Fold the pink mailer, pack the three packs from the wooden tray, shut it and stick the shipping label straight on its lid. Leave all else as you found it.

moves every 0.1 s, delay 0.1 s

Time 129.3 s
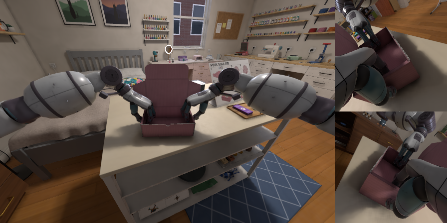C532 R530585369479598500402479497003t522548650i531571654m506572652e639551291 L470587367501600501400501496003t522450650i529427653m506426653e364552294 E501532

R502510503499500509500
R500510503499500501500t504525489i500480491m501492496
R498511502499500494500
R496512502500500488500
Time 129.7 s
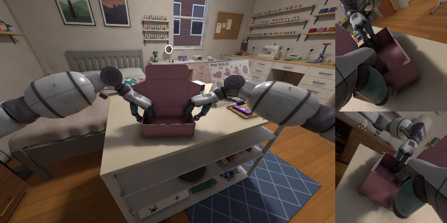C532 R530585370467595499406467497003t522550649i531572654m505574653e641556288 L470587367501600501400501496003t522450650i529427653m506426653e364552294 E501532

R495514501500500484500
R494516501500500483500
R494518502499500483500e487482515
R495521502499499482500e485482516
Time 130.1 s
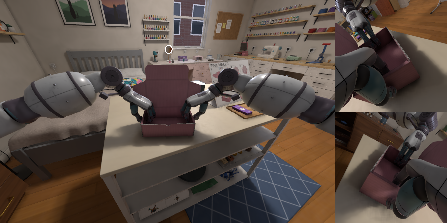C532 R530585370486599501401486497003t522549650i531572653m506573652e638549293 L470587368501600501400501496003t522450650i529427653m506426653e364553294 E501532

R495523502499499482500e484485516
R496523502500500483500e484487515
R496524502499500483500
R496522502499500483500
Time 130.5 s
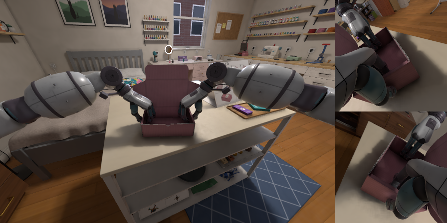C532 R529586370510600501401510497003t522546650i531570652m506571650e632540300 L470587368501600501400501496003t521450650i529427653m506426653e364552294 E501532

R497522502499500483500
R499521502500499487500
R501521502499499493500i498486495m500497500
R503519502499500502500
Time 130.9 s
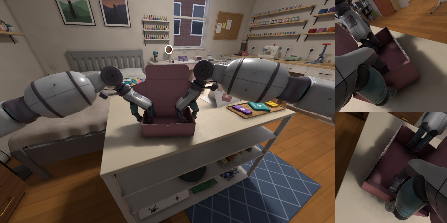C532 R528587370530595502405530497004t521542652i531566650m506568649e625534305 L470587368501600501400501496003t521450650i529427653m506426653e365552294 E501532

R505518502499500508500
R507517503499499513500e518518486
R507517503498499515500e520520484
R507516503499499516500
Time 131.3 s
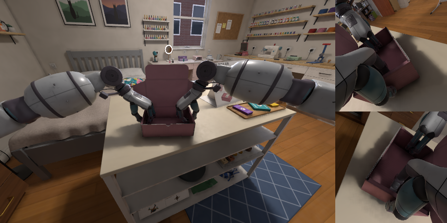C532 R528587369521598501402521497004t521542652i529566651m506567650e628537303 L470587368501600501400501496003t521450650i529427653m506426653e364553294 E501532

R507516503499500516500
R505517503499500510500
R503517503
hold
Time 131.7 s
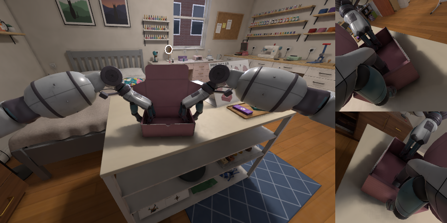C532 R529587369500600501400500497003t521546651i529568652m506570651e635544297 L470587367501600501400501496003t521450650i529427653m506426653e364552294 E501532

hold
L500513502t502487495i500509497m500504498
L500510502t500499500i500501500m500501500
L500507501t500501500i500499500m500499500
L501505501499500501500
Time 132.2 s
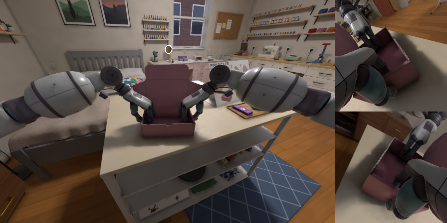C532 R529587369500600501400500497003t521546651i529569652m506570651e635544297 L470587367501600501400501496005t521451650i528426653m506426653e364552294 E501532

L500500502t500500499i500499500m500499500
L500496502t501500500i500499500m500499500
L500495502t501505500i500495500m500495500
L501494502t500515502i501488501m500489501
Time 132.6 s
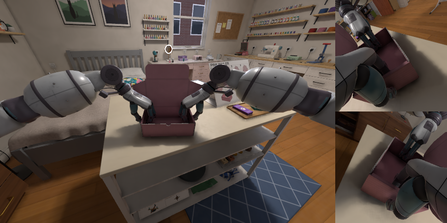C532 R529587369500600501400500497003t521546651i529569652m506570651e635544296 L470586367500600500400500496009t521453651i528424653m506424653e364552294 E501532

L501493502t500519502i501485501m500488501e499492500
L500490501t500514502i501490501m500492501e499491500
L500477497500499500500i501497501e498489499
L499467493e498486499
